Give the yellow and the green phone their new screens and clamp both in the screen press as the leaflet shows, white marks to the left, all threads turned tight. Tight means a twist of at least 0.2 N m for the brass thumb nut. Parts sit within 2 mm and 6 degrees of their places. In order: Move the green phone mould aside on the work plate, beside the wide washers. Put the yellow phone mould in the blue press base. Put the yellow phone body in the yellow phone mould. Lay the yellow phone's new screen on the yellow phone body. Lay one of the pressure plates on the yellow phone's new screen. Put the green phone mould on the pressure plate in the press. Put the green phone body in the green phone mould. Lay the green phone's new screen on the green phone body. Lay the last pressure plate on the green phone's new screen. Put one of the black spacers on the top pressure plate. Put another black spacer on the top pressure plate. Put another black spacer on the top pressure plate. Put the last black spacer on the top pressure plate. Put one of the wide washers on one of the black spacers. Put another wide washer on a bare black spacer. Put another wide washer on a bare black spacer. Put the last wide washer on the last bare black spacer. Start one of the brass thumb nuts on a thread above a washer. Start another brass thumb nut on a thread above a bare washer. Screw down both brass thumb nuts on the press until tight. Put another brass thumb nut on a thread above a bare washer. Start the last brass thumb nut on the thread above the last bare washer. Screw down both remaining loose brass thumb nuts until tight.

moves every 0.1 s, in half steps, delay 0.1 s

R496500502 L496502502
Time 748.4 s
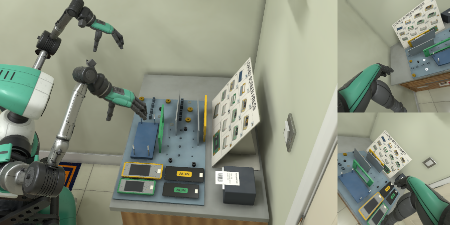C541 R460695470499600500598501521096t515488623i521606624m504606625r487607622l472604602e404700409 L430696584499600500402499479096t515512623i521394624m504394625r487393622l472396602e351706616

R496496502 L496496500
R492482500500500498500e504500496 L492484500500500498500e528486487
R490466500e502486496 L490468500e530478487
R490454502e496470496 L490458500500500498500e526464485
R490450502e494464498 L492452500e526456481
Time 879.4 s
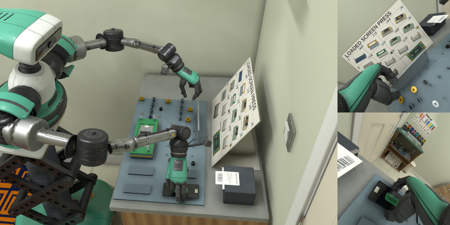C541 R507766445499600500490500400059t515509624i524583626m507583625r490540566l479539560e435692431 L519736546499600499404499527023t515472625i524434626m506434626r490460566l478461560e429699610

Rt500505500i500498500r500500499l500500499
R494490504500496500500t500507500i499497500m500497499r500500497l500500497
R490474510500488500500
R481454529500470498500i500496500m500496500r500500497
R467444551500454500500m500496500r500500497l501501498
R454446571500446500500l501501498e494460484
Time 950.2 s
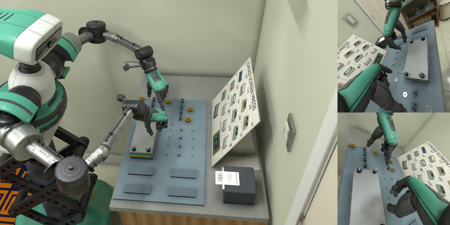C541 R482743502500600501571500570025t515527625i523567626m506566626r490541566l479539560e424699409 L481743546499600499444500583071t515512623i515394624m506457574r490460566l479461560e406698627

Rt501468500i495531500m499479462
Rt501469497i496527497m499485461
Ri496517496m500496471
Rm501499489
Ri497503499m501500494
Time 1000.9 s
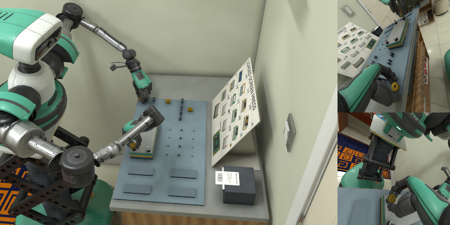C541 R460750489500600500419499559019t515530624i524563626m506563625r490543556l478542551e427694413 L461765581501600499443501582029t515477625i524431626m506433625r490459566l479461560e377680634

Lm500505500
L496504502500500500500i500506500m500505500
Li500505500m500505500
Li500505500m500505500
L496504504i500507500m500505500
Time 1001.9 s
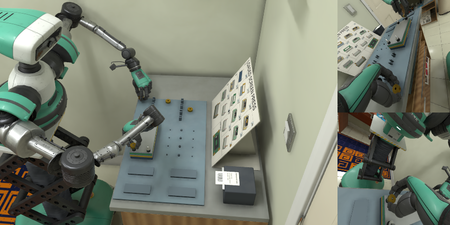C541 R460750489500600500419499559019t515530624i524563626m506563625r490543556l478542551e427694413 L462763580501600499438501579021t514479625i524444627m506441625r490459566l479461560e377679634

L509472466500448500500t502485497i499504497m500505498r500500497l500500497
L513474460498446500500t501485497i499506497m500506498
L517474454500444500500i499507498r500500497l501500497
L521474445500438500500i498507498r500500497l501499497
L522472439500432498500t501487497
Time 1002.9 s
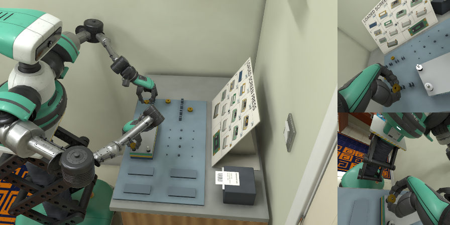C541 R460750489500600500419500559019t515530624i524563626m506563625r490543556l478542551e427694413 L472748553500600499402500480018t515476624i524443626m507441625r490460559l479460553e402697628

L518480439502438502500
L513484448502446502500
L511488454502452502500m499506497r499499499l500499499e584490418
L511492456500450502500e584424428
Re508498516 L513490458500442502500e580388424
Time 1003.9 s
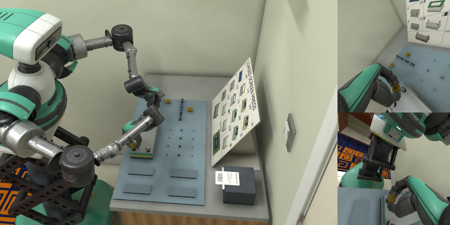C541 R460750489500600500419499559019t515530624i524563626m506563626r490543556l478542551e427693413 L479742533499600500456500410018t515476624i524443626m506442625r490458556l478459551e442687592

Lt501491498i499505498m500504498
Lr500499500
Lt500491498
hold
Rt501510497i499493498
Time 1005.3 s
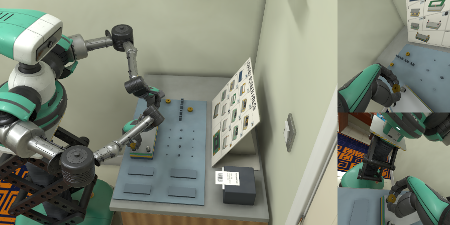C541 R460750489500600500419499559019t515530624i524563626m506563626r490543556l478542551e428693413 L479742532499600500456499410019t514476624i524443626m506442625r490457556l478459551e442686591

L500512502510500510500e511490472
L502518502516500516500e517480458
L504518502518500518500e519478447
L502520502512500512500e513486462
L500516502t500490498e507492476
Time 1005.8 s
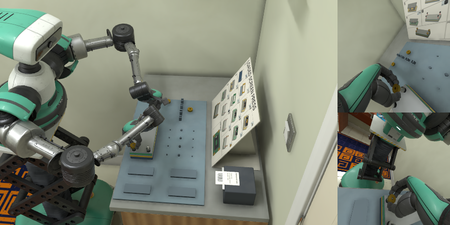C541 R460750489500600500419499559019t515530624i524563626m506563625r490543556l478542551e428693413 L480745533489599510456504411019t514476624i524443626m506442625r490457556l478459551e445683585

L496516502e506498484
L496518500e506498482
L496516500e506500482
L496512500e504496486
L496508500
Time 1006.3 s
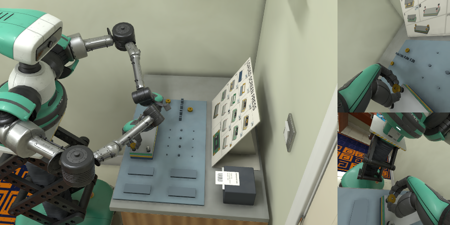C541 R460750489500600500419499559019t515530624i524563626m506563625r490543556l478542551e427693413 L480750533487598512456506411018t514476624i524443626m506442625r490457556l478459551e445680583

hold
Lt501490498m500505498
Lt501489498i499506498m500506498
Lt501487497
hold
Lm500507497
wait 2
R496502500500544500500 L496502502484542490500e483472538
R496502500500586498500 L494504504469586481500
R496502498500604498500e450498433 L490500502476604487500
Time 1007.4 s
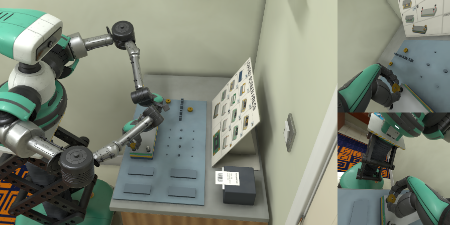C541 R460750489499600500426499568018t515529624i524563625m506562625r490543556l478542551e426693411 L480751533491599509446503416018t514475624i524444626m506442625r490457556l478459551e444677586

R496502500502606500500 L492502500490606496500
R496502500502604500500 L494504500498604500500
R496502500502600500500e463476463 L494502500500600500500t499489498i498508498
R496502500500592500500 L494502502500592500500
R496502500500584500500 L494504502498584500500e459508539
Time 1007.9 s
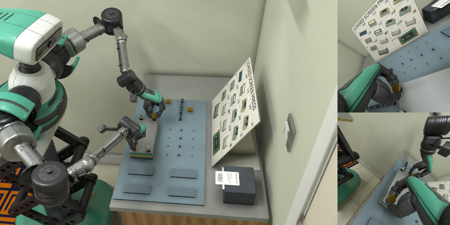C541 R460750489499600501520499598018t514529624i524562625m506562625r490543556l478542551e411687393 L480750533499600501400499503018t516474624i525442626m506441625r490457556l478459551e425676614

R494502500500580500500e496500498 L494504504498580500500
R494502500500578500500 L492504504500576502500
R496504502500576500500 L492506504500574502500i498510496
R496502502500574500500 L494506506498574502500
R496502502500574500500 L494506508498572500500e512498492
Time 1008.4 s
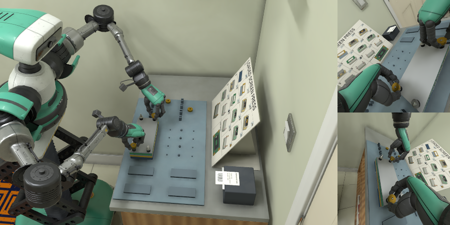C541 R460750489499600501575500567018t514529624i524562625m506563625r490543556l478542551e410687393 L480750532499600501422499563018t516473624i525441627m506440625r490457556l478459551e418677620

R496502502498572500500 L494506508500570500500e524504483
R496502502498574500500e549512549 L494506506502572500500e533514477
R496504502498580502500 L496506506500580502500
R498502502498586502500 L496504508500586502500
R498504502498594502500e558522582 L496506508500596502500
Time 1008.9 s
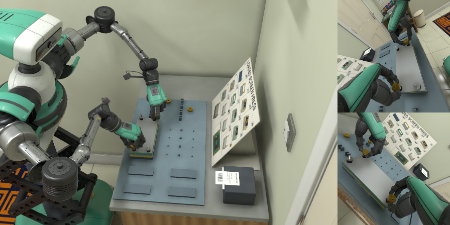C541 R460750489500600502600500504018t514529624i524562625m506563625r490543556l478542551e419691402 L479750532500600500479500598017t516473624i525441626m506440625r490457556l478459551e421679618

R498504502498602502500e556514591 L496506506500604502500t498492498i497509497e574520430
R498502504498608502500e553486595 L498506506500606502500
R498502504498608504500e545456593 L498506506500606502500t499492498i497510497
R498502502498608504500e534438589 L500504506502608502500
R498502502498606502500t503511497m500495498e522438577 L500506506502606502500
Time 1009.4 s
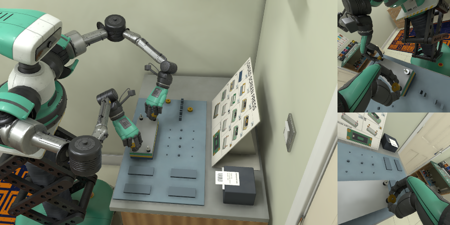C541 R460751489500600503563502423018t514529624i524562625m506563625r490543556l478542551e433689424 L479750532500600499565501576018t515473624i524441626m506440625r490457556l478459551e435682604

R498502502498580502500e511454556 L500506504502580502500
R498502502500546502500e505476532 L500504502502546500500
R498502502500526502500e502490518 L502504502502526500500
R498502500500522502500e502492516 L502504502502520500500
R498502502500520502500e503488520 L502506502502520500500
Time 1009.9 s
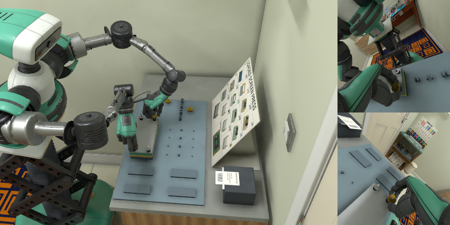C541 R460751489501600501507501400018t514529624i524562625m506563625r490543556l478542551e436678436 L479750532499600499597501524018t514474624i524442626m506440625r490457556l478459551e442682590

R492504510500516506500e493430548 L502506502502522500500
R496504504502520504500e476376581 L502504502500522500500e513506464
R500500498502524500500e474400575 L502504502500520500500t500491498i499508497
R500500498500524498500t500507499e485460544 L502506502500520500500i498509497
R500500498500522500500t501507499m500496499e489478538 L502504500502522500500
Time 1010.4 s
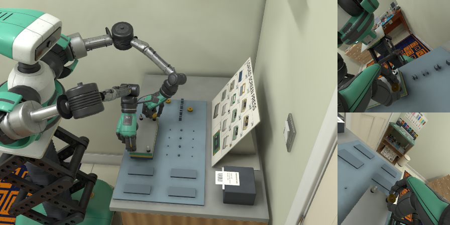C541 R460751489500600501488501401018t516530624i525563626m506563625r490543556l478542551e432658449 L479750533499600499600501505018t515474624i524442626m506440625r490457556l478459551e444682586

R498502498500540502500t501507499i498494498e478466573 L502506500502542498500
R498502498500568502500m500497499e467464605 L502506500500568498500
R500500500500570502500t501510498i499496499e474486591 L502504500500570500500
R502500502502540500500t501512497 L502504500500540500500
R500500500t501512497i499494499m500496499 L502506498502514500500
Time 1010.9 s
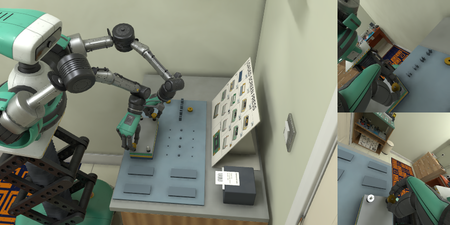C541 R460751488500600500446500416019t515528624i524562625m506562625r490543556l478542551e424647467 L479751533499600499592500462018t515474624i524442626m506440625r490457556l478459551e446681581

Ri499493498m500494498
Rt502510497 L500504498
hold
hold
hold
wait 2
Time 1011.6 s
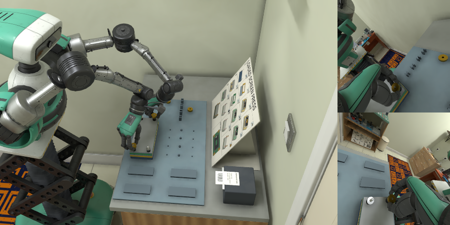C541 R460751488500600501442501418018t515529624i524562626m506562626r490543556l478542551e424647468 L479751533499600500590501456018t515474624i524441626m506440625r490457556l478459551e446680580

R500502500
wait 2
Rt501507499i499496499m500497499 Lt500494499i499506498m500505498
R498504498500494500500t500501500i500499500m500499500 L500506498498492500500t500499500i500501500m500501500
R498506498500458500500t500499500i500501500m500501500e516516484 L500506498500456500500t500501500i500499500m500499500
R498506498498418500500t500499500i500502500m500502500e523518455 L500506498500416500500t500502500i499499500m500499500
R498504500498398500500t500499500i500503500m500503500e528524433 L500504498500396500500t500502500i499498500m500499500
R496502500500394500500t500498500i500503500m500503500e530532419 L498502500500392500500t500503500i499498500m500499500
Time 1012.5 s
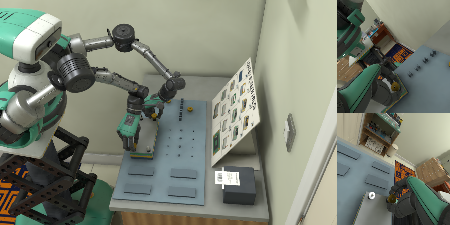C541 R460751488499600501479501402023t515527625i524564626m506564626r490543556l478542551e426648460 L479751533499600500600501495022t514475624i524438627m507437626r490457556l478459551e444682586

R496502500500394500500t500496500i500505500m500505500r500499502l500499502e528540407 L498500500500392500500t500505500i500492499m500494499r500501502l500501501
R496502500500394500500t500497500r500499504l500499503e525552397 L498498500500390500500t500502500i500490498m500493499r500503504l500501503
R496504500500394500500r500497505l501498505e519564387 L496498500498390500500t501499500r500502506l501503504
R496502500502394498500t500501500i499501500r500499506l501499503e499542394 L496498500498392500500t501497500i500498499m500498500r500501504l501501506
R494504498502394498500t500501500r500500504l501498504 L496502502500392500500l500500504
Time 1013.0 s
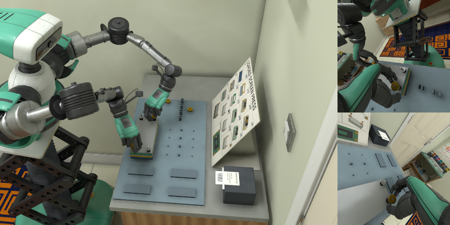C541 R460751489498600501562502421031t515524625i524569626m506569626r490541560l478541554e430656438 L479751532499600501567500574034t514478624i524429625m507430625r490460560l478460554e436682602

R494500498500394498500r500501503 L498500502500392500500i500502500m500501500r500500502l500500502e453492551
R494500498500402500500r500500502l501499503 L498498500498400500500r500500502l500500502
R494502498500410500500r500500502 L496498500498408498500r500500502
R496502498502416500500e466528419 L496500500500416498500i500501500r500500502l501500502e482474514
R496502498502424500500r500499501l500500501e468546421 L498500500500424500500r500500502
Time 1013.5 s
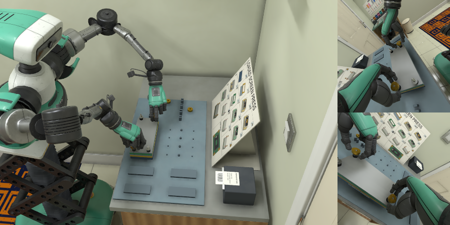C541 R459751489498600500600502501030t515525625i523570626m506570626r490541565l479539559e422656416 L479751533499600501482499598031t515476624i524430625m507430625r490460564l478461559e421679618

R496504496502430500500 L496500500500428500500e500486496
R498504496502434502500 L496502500500434500500e504510500
R498502500502438502500 L496502500500438498500
R496502500502444500500 L498502500500442498500
R494502500502446500500 L498500500500444500500
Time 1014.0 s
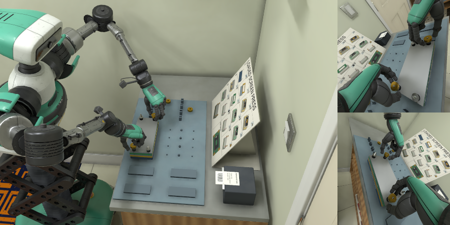C541 R459751488498600500576502565030t515525625i523570626m506570626r490540566l479539560e413658403 L479751533499600500423499564030t515476624i524431625m507431625r490460566l479461560e418677620

R494504500500448500500e511472530 L498500500500448500500
R500500500500454498500e512512504 L498500500500454498500
R500502502500458500500 L498502500500458500500
R496504500500458500500e511592460 L498502498502458500500
R494504498502458500500 L498502498502458500500
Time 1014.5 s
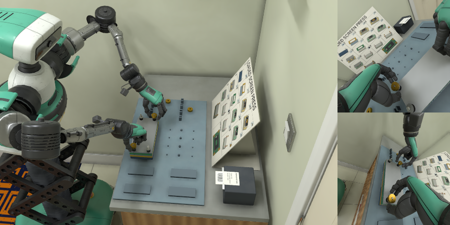C541 R460751488499600499545501589030t515525625i523570626m506570626r490540566l479539560e413657403 L479751533499600499404499529030t515476624i524431625m507431625r490460566l479461560e421677617

R496502496502448500500e511608474 L498502498502448500500
R496502500500424500500 L496502500500424500500
R496504498500404500500 L498502502500404500500e570496416
R498502502502394500500 L500502500502396500500
R498500502502392500500 L498502500502394502500e563508402
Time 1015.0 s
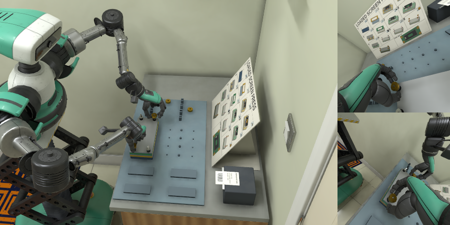C541 R460751488499600499487500599030t515525625i523570626m506570626r490540566l479539560e416680399 L479751533499600499405499469030t515476624i524431625m507431625r490460566l479461560e433676606

R498500502500392500500 L496502500502394502500
R498500502500408500500 L496500500502410500500
R498502502498448500500e536508559 L494500500502450500500
L496500500500484502500
L496500500
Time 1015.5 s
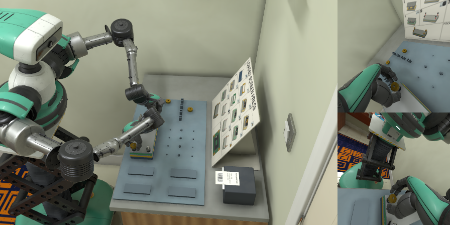C541 R460751488499600501419498559030t515525625i523570626m506570626r490540566l479539560e428686414 L479751533499600500456500410030t515476624i524431625m507431625r490460566l479461560e443679589

hold
Rt500505500i500495500m501495500 Lt500496500i500503500m500504500
Ri500494500m501494500 Lt500495500i500504500
Rt500505500i500494500m500494500 Lm500505500
Rt500505500i500494500m500499499 Lt500496500i500504500m500505500
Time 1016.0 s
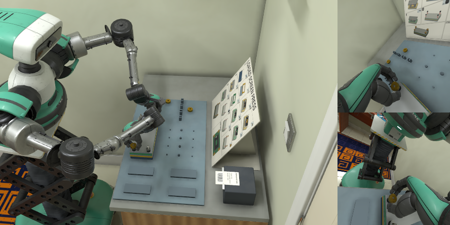C541 R460751488499600500419499558024t515528625i523566626m506566626r490540566l479539560e428685414 L479751532498600500456499410025t515473624i524433625m507433625r490460566l479461560e443679589

R496502498500516500500t500500499i500498500m500497499 L498500500500516500500t500501500i500504500m500505500
R496502498500556500500t500504498i500497498m500496498l500500499 L498502500500556500500t500501500i500504500m499500500e489490522
R496502498500592498500t501509497i499495498m500493498r500500497l501500498 L496502498500590500500i500504500
R496500498498606498500t502512497i499494498m499493498l501500497e454486439 L494500498500604500500i500504500
R498500500500606500500r500500497 L494500500498606500500t500495499i499501500m500503499e450492575
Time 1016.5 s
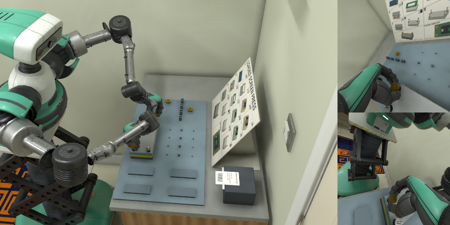C541 R460751488499600500453500588020t514530624i524563625m507565626r490540564l479539558e420683403 L479751532498600501421499439022t516473625i524438626m506435626r490460566l479461560e437676599

R498500500500602500500r500500497l501500497 L496502502498602500500t500491498i499503498m500506498r500500498l500500498
R498500500500596498500r500500497e471444481 L496502502498596498500t500487497i499505498m500507498r500500497
R498502500500582498500r500500497l501500498 L496502500498580498500t500489497i499506498l501500497
R498500500500568498500r500500497l500500498 L496500500498566500500r500500497
R496502500500560500500e502462514 L498502500498560500500r500500497l501499497
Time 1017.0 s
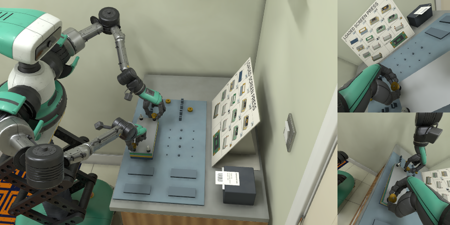C541 R460751488499600500534501594019t516530624i524563625m506564626r490540560l480539555e412668398 L479751532499600501402499518018t516470624i524438625m506437625r490460563l479461557e423677616

R496502500500562500500t500510497r500501498l500501498e506504504 L498502500498562500500m500506498e482500514
R496502500498568500500e508552490 L496502502498566500500t499492498i499505498m500505498r500500497l500500498
R496502500500572500500e514566494 L496502500500570502500t499490497l500500498
R498502500500572500500r500501499l500501499 L496502500500570500500r500499497l500500498
R500500500500572498500 L496502502500570500500l500499498
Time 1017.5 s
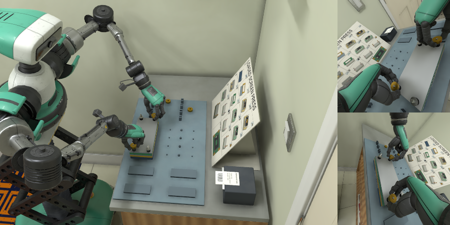C541 R459751488498600500577501563019t516531624i524563626m506564626r490540558l479540552e412674396 L479751532498600501425498566018t516471624i524438625m506437625r490460559l479460554e418677620

R498500500498572498500 L496502502498572500500m500505498r500499498l500499498
R498502500498576500500r499501499l500501499 L498502500500576500500
R500502500498582500500e554510561 L498502500500582500500
R500502500498588500500 L496500500498590502500i499506499r500499499l500499499
R500502500498596500500i499494498m501495498r500502499e554504583 L496500500498598502500
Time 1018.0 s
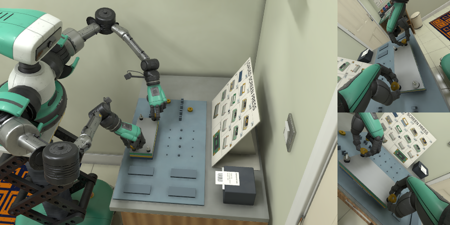C541 R460751489498600501600502499019t516530624i524563625m506563626r490542557l478541551e422679406 L479751533499600501483499599018t516471624i524438625m506437625r490459557l478459551e421680618

R500502500498604500500e550508589 L496502500500606502500
R500500500498606500500e542512587 L496500500500608500500
R498502500498606502500e532488585 L496500498500608502500
R500500498498608502500e520454585 L498500498502608502500
R500500498500602500500e514472572 L496500498502602502500
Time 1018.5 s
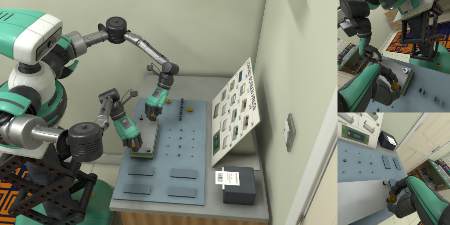C541 R460752489499600501559502419019t514529624i524562625m507563625r490543556l478541551e434679428 L479751533499600499569501572018t516471624i524438625m506437625r490458556l478458551e436684603

R500500500500574500500 L496500498502576500500
R498500498500548502500 L496500498502550500500
R498500500500536502500e503494522 L496500500502536500500
R496502502500532502500t503512497i499496499e491426554 L496500500502534500500
R498500500500532500500e478394575 L496500500502534500500t497490498r499499500
